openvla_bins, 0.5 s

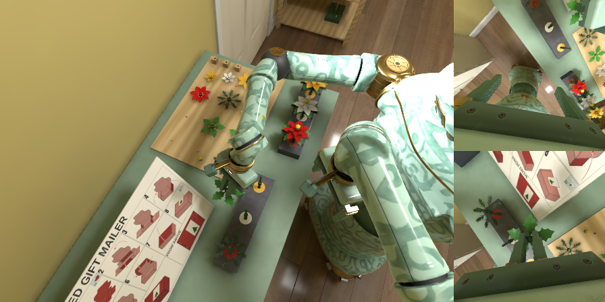R -1 110 820, -24 64 73, -66 -66 36, 14. L 226 91 645, 4 45 89, -24 -86 45, 110. Base. Camera 1696, -4 -45 -89

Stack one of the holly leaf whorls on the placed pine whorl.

163 196 96 129 127 127 24 128 128 128 128 128 128 255 128 128 128
